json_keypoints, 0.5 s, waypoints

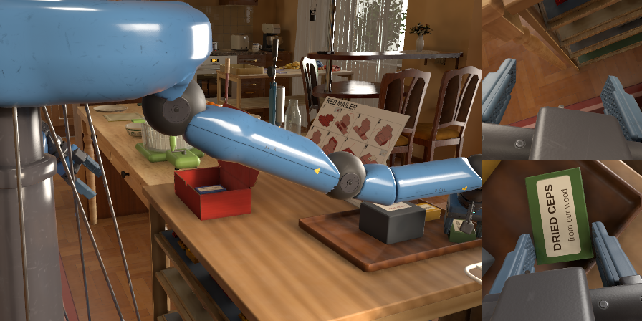R 563 -760 818, 57 6 -82, 11 -99 0, 63. L 458 261 830, 48 -46 -74, -87 -32 -37, 94. Base. Camera -741 -697 1310, 89 36 -27, 38 -93 1
{"right": {"points": [494.3, -767.5, 916.4, 558.2, -718.5, 818.1, 567.4, -801.2, 818.1]}, "left": {"points": [399.8, 316.8, 919.1, 408.0, 242.6, 809.2, 507.5, 279.6, 850.8]}, "base": [0.0, 0.0, 0.000]}

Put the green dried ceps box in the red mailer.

{"right": {"points": [493.9, -767.2, 911.9, 559.0, -726.1, 813.6, 566.2, -794.1, 813.8]}, "left": {"points": [399.6, 317.0, 919.0, 407.8, 242.9, 809.0, 507.3, 279.8, 850.6]}, "base": [-0.1, 0.0, 0.000]}
